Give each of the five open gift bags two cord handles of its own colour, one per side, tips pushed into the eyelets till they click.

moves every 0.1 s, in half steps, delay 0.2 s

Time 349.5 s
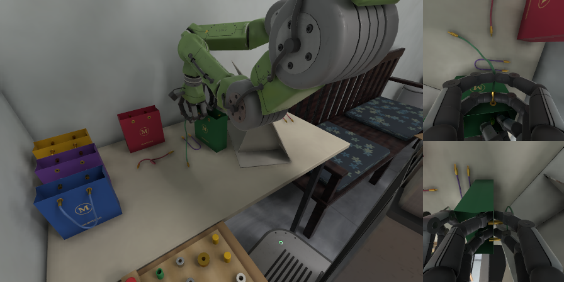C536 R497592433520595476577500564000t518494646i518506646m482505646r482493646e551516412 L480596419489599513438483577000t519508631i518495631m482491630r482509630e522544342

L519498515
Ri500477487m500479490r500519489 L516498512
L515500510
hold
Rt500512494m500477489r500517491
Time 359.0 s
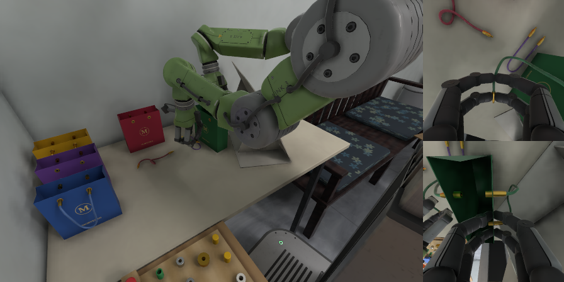C536 R506592422520595476577500564000t518493646i518506646m482506646r482493646e563523403 L479608399503600509532490594000t518509630i518495630m482492630r482510630e524546331

L510466506506412502500t500490494i500515490m500514491r500486491
L516466512506412502500r500485491
L521468516506418502500t500489493i500516489m500516490r500484490
L525478521503442502500i500517488m500516489
L527488522502468501500t500488493i500518488m500517489r500483489
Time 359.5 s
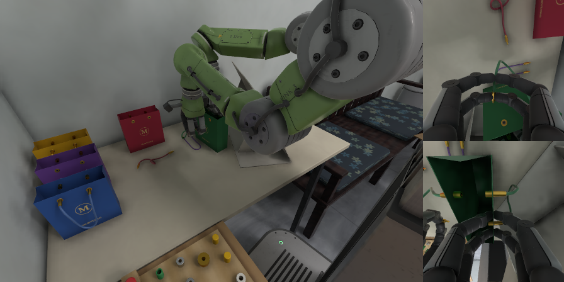C536 R506592422520595476577500564000t518493646i518506646m482506646r482493646e563523403 L482599401493599514455484588000t518508630i518495630m482492630r482509630e527547328

L519494515500486500500t500488492i500518487m500518488r500482488
Lt500487491i500519486m500519487
Li500520486r500480487
Lt500487491i500521485m500520486
Lt500486490i500521484m500521485r500479486
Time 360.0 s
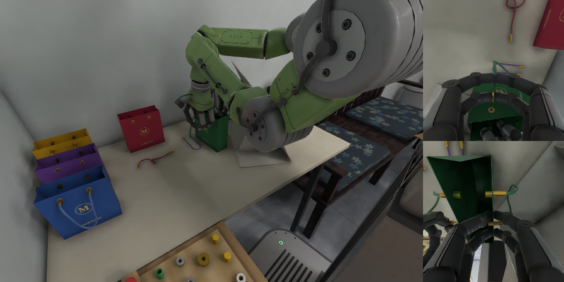C536 R506592422520595476577500564000t518493646i518506646m482506646r482493646e563523403 L486596405489599513437483575000t518508630i518495630m482492630r482510630e528547329

Li500522484r500478485
Lt500485489i500522483m500522484r500478484
Li500523482m500523483r500477483
Lt500484488i500524481m500524482
Lm500524481r500476482
Lt500483487i500525480m500525480r500475481
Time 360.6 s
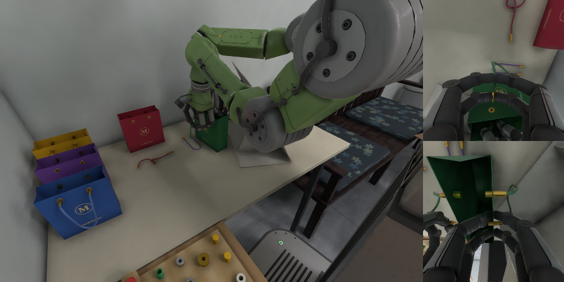C536 R506592422520595476577500564000t518493646i518506646m482506646r482493646e563523403 L486596405489599513437483576000t518508630i518495630m482492630r482509630e528547329

Li500525479
L504498500502500501500i500526479m500526479r500474480
L510498504t501482486i500526478r500474479
L516498508i500527477m500527478r500473479
L520498510500502500500m500528477r500473478
L520498510t500482486i500527476m500528476r500472477
L517498511t499482486i500527476m500529475r500471476
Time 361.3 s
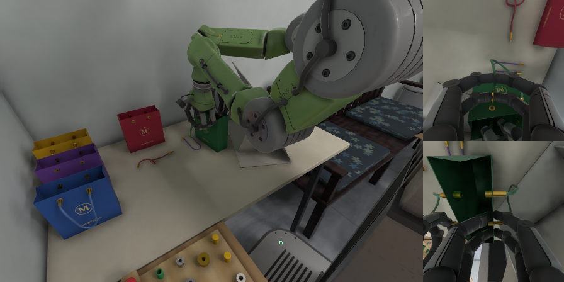C536 R506592422520595476577500564000t518493646i518506646m482506646r482493646e563523403 L488596406489598513437482576000t519506630i518496630m482492630r482509630e529547329

L516498512
L519498515t499481485i500528475m500530474r500470475
L521498516t500481484i500529474m500530473r500470474
L519500515t501479483i500530472m500531473
Ri500477488r500517491 L514500511t501479482i500531471m500532472r500469473
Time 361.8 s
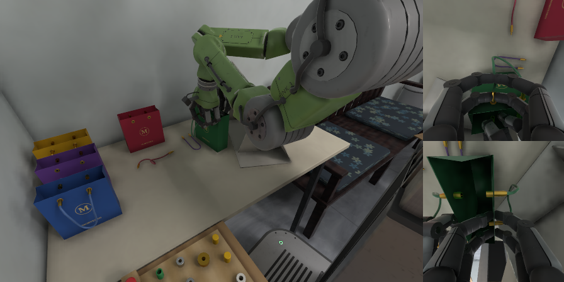C536 R507592422520595477577499564000t518495646i518507647m482507646r482495645e564523404 L491596408488598513437482576000t518507630i518496630m482492630r482509630e529547330

L512500507t500478481i500531469m500532471r500468472
Ri500475486r500517490 Lt500477479i500532468m500533470r500468471
hold
hold
Lr500467471
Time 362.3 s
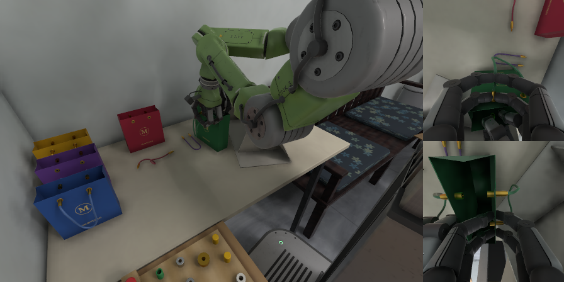C536 R507592422520595477577499564000t518495645i518508647m482508646r482496645e564523404 L493596410489598513437482576000t518507631i518496631m482492630r482509630e529547331

L507500504t500478481i500531470m500532472r500468473
L503502499t500479481i500530471m500531473r500469474
L498502496t500479482i500530472m500530474r500470475
L496502495i500529473m500530475r500471476
L496500495t501480483i500529474m500529476r500471477
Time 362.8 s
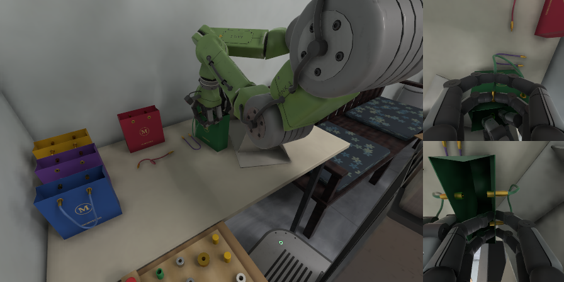C536 R507592422520595477577499564000t518495645i518507647m482508646r482496645e563523404 L493596409489598514437482576000t518507631i518496631m482492630r482509630e529547331

L498500496502500501500
Ri500477488m500479489r500519489 Lt500480483
Lr500472477
Lt500480483m500529476
hold
